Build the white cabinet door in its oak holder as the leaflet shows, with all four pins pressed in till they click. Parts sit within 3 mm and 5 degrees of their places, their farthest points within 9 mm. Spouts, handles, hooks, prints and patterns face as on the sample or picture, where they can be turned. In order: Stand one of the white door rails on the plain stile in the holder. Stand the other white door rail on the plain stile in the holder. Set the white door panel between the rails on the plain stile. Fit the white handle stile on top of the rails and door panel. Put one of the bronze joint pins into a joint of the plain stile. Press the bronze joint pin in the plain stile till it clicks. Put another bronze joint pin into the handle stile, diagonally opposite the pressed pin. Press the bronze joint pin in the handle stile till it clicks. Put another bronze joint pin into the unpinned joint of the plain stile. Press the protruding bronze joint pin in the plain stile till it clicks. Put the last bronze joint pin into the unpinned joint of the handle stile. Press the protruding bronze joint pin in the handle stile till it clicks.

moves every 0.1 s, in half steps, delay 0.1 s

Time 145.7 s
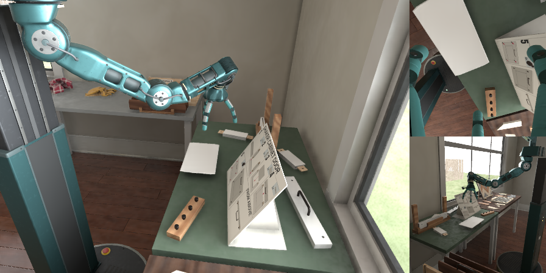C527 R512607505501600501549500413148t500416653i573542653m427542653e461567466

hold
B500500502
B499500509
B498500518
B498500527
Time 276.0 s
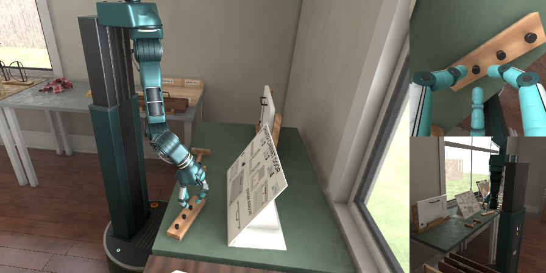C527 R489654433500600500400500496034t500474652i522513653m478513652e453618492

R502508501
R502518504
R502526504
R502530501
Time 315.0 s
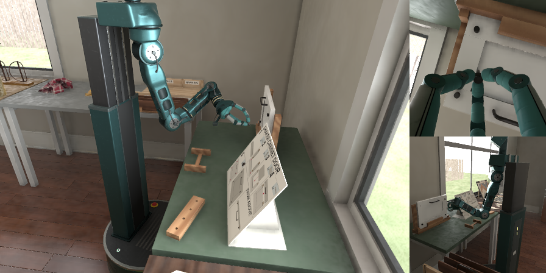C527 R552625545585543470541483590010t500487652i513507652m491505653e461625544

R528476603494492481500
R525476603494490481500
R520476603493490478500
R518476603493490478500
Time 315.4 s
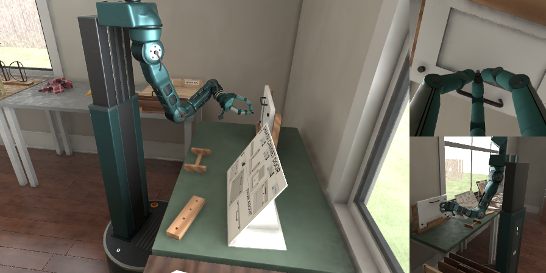C527 R559619570593526473532482593010t500487652i513507652m491505653e468620558

R513474602494488481500
R511474599496488482500
R512478590496488482500
R513480578497488483500
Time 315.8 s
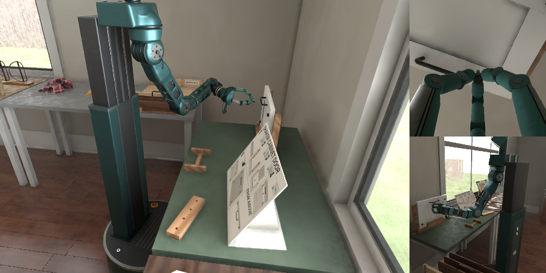C527 R562614590597512478524483596010t500487652i513507652m491505653e470615568

R517482563498488486500
R524486549500490490500
R532492528499494494500
R535496510
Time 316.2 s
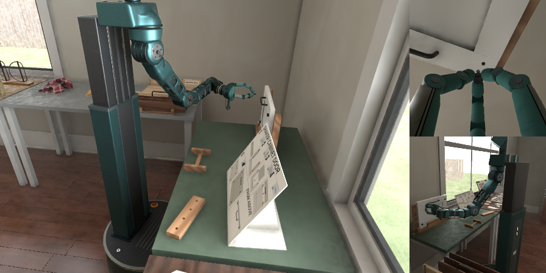C527 R566610604599501486514482597010t500487652i513507652m491505653e474608576

R532500500500498500500
R522500496
R511500498
hold
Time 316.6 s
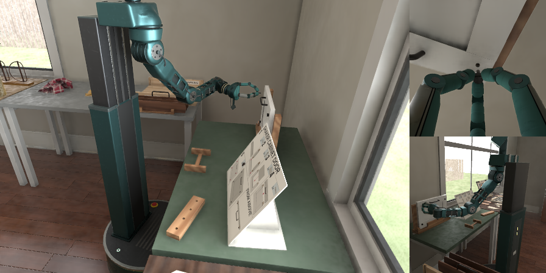C527 R573609605599500487513482598010t500487652i513507652m491505653e478605578

hold
hold
R504502498
R508502496
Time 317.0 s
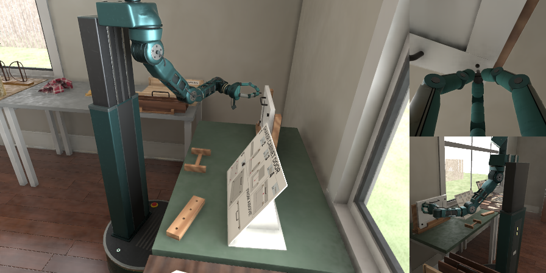C527 R573609605599500487513482598010t500487652i513507652m491505653e478605578

R511502495
R511504495
R511504495
R510500497t500510495i487491492m514493492
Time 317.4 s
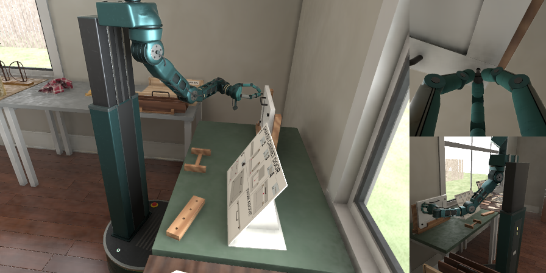C527 R576610604599500487513482598010t500487652i513507652m491505653e479604577

R508498499
R507498500
R508498499i487491492m514493492
R508500499i487491492m514493492
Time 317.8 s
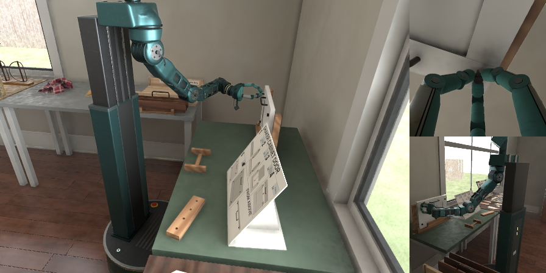C527 R577610604599500487513482598009t500487652i513507652m490505653e480603578

R511500498
R517500497
R520502497i487491493m514493492
R503502500
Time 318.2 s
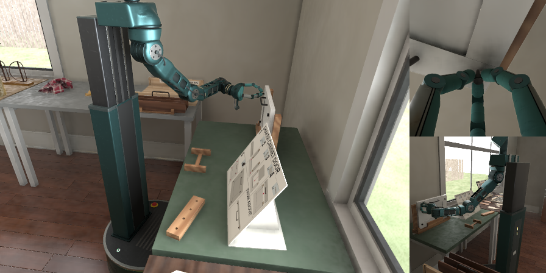C527 R577610604599500487513483598009t500487651i512507652m490506653e481602578

R501504498
Ri486491492m514493492
Ri486491492m514493492
Ri486491492m514493492
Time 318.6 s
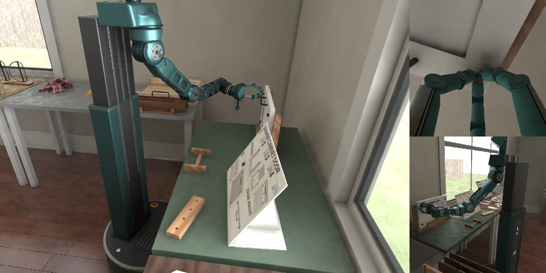C527 R578610604599500487513482598010t500487651i513507652m490506653e481603578

Ri486491492m514493492
Ri486491492m514493492
R501500498i486491492m514493492
Ri486491492m514493492
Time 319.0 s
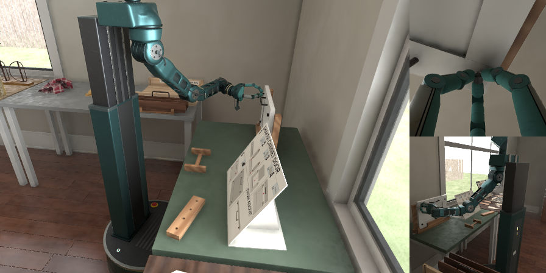C527 R578610604599500487513482598010t500487651i513507652m490506653e481603578

R501498498i486491492m514494492
R508498499i486491492m514494492
R517498497i486491492m514494492
Ri486491492m514494492
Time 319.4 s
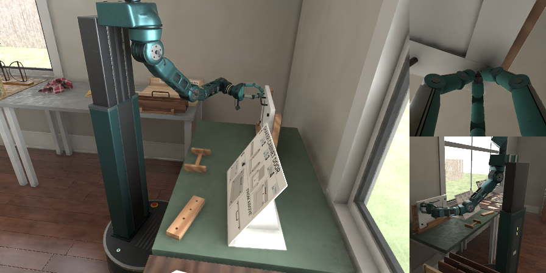C527 R579610604599500487513483598009t500487651i513507652m490506653e482602578

Ri486491492m514494492
Ri486491492m514494492
Ri486491492m514494492
Rt500507497i490494495m510496495
Rt500502499i497498499m503499499
Rt500499500i501500500m499500500
Rt500499500i501501500m499501500
Rt500498500i501501500m499501500
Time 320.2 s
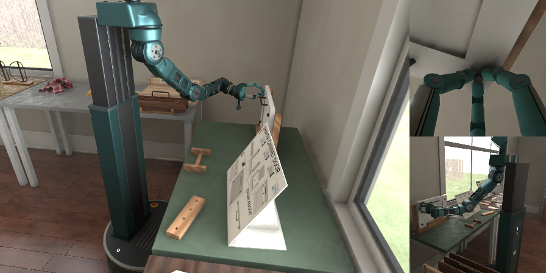C527 R580610604599500487513483598013t500485652i514508653m489506653e482601578

Rt500498500i502501500m498501500
Rt500494500i505503500m492504500
Ri506504499m490506499
Ri506503499
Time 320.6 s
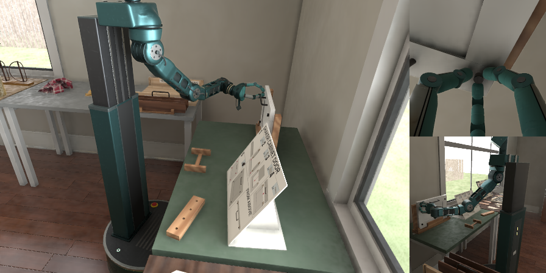C527 R580610604599500487513482598023t500480652i518510652m483510652e482601578

Ri503502500m496502500
Ri500500501m500500501
R494500501i499499501
R490502500t500504499i495497498m505497498
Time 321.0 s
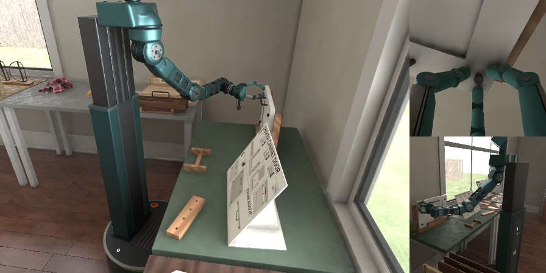C527 R580610604599500487513482598029t500479652i520512652m480512652e482601578

R484500501t500499501i499499500m501499500
R478500504
R476502503
R480504501t500499500
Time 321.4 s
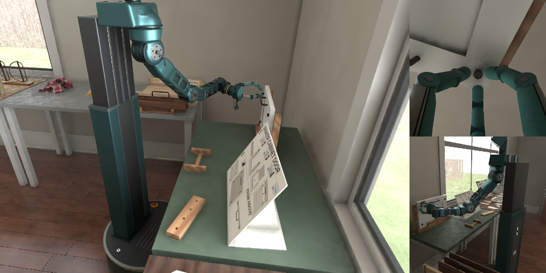C527 R575610604599500487513483598027t500478653i519511652m481511652e479604577

R489502502
hold
hold
Rt500501500m501500500
R503500500t500505500i496498500m505497500
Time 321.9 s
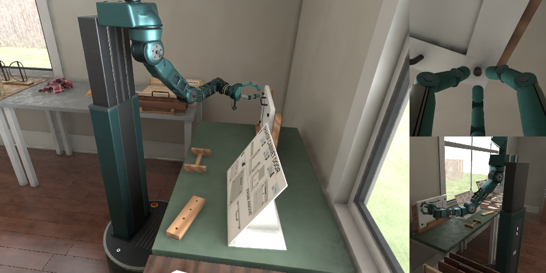C527 R574610605599500487513483598027t500478653i519511652m481511653e478605577

R504500498t500505500
R506500499t500505500i495497500m505497500
Rt500505500i495497500m505497500
R504500501t500505500i495497500m505497500
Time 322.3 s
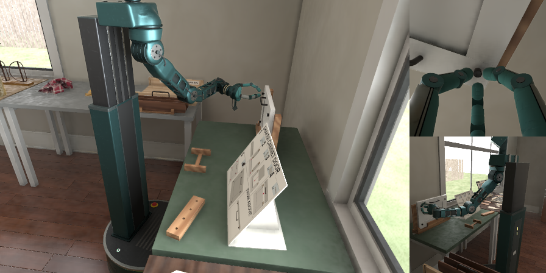C527 R575611605599500487513483598014t500485653i514508653m487507653e479604578

R504500498t500505500i495497500
R504498498t500504498i495497497m505497497
R503500500t500510495i487493492m513493492
R504500501t500501500i499500500m500500501
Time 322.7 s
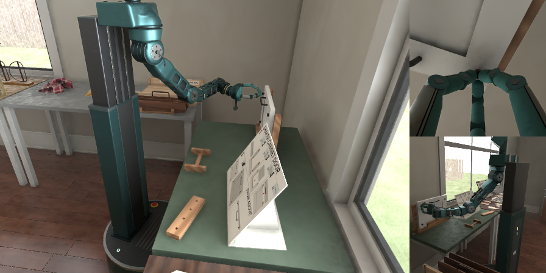C527 R576610604599500487513482598002t500490651i508505651m492504651e479604578

R506500499m498501502
R507500497
R507498497
R508498499
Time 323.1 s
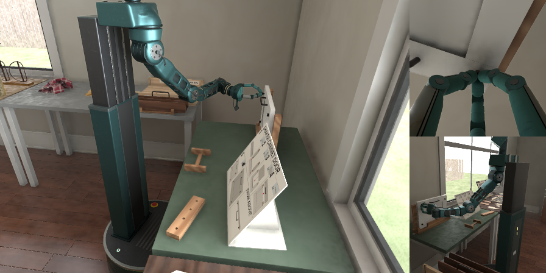C527 R577610604599500487513482598003t500490652i509505652m492505652e480603578

R513498499
R516500499
R517500497
R515500496m498501501
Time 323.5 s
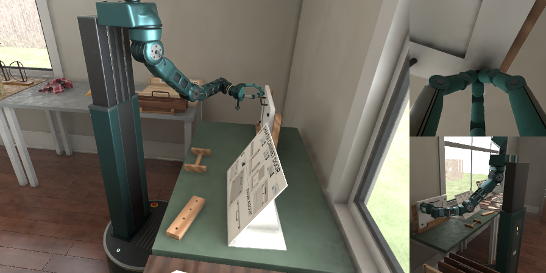C527 R579610604599500487513483598003t500490652i509505652m492504652e482602578

R520500497
R520500497i500500501
hold
Rt500499501
Rm497502502
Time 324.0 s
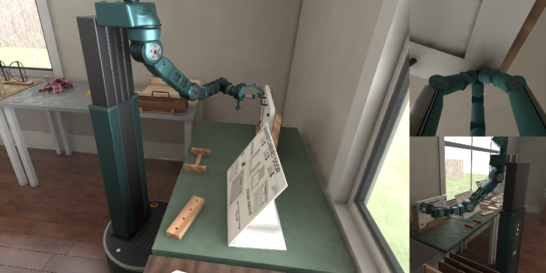C527 R579610604599500487513483598003t500490652i508505652m492505651e482601579

R517500497t500496500i504502501m494503502
R510500497t500489500i510506501m488507502
R497500498t500481500i517510501m481511502
R474502501t500479500i524514502m480511501
R451500507t500484500i519511500m485508499
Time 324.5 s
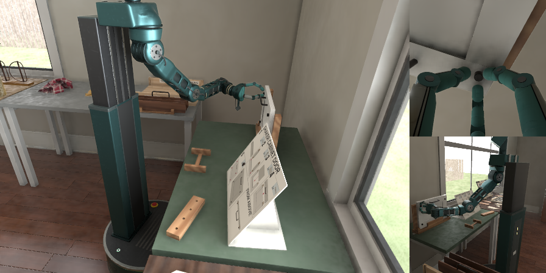C527 R578610604599500487513482598031t500476652i519511652m479512653e482602578

R437492517500498500500t500486500i514508500m488507499
R437486527500498503500t500486500i511507499m488507499
R443480538501496508500t500484500i512507500m486508500
R446474548504494512500t500483500i514508500m485509500
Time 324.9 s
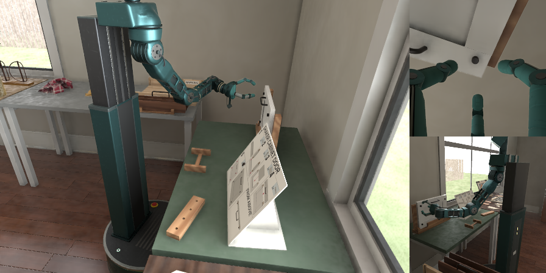C527 R566608608599502488512482598071t500456652i538522652m463522652e474607577

R450470550505492513500
R456470545505492513500t500494500
R463474535505494513500
R472478529504496512500
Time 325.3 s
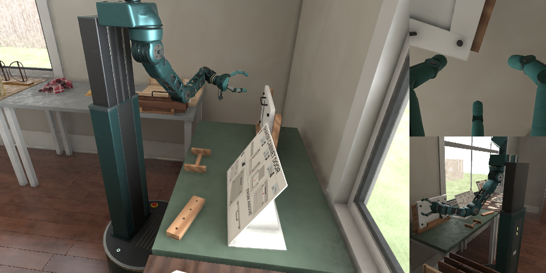C527 R554602620599514495508480598099t500442653i550529653m450529652e469605583

R479484522501496508500
R487490515502496504500
R493494507
hold
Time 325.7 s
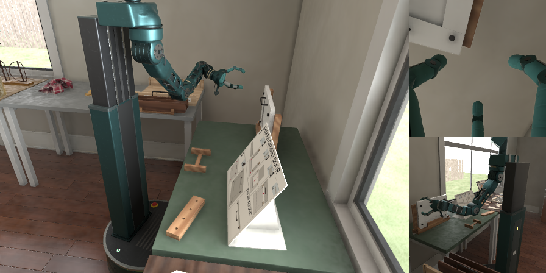C527 R551600623598518497507478597100t500442653i550529652m450529652e468604585

hold
hold
hold
hold
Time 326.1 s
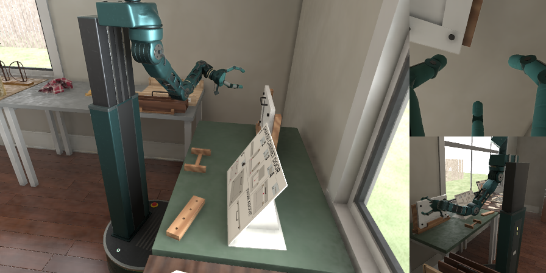C527 R551600623598518497507478597100t500442653i550529652m450529652e468604585

hold
hold
hold
hold
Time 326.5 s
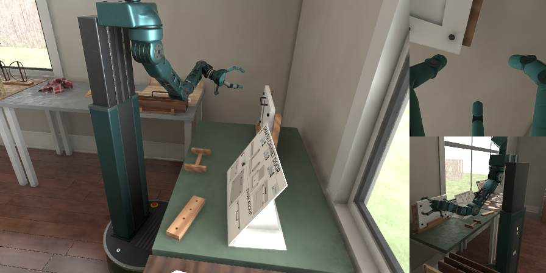C527 R551600623598518497507478597100t500442653i550529652m450529652e468604585

done
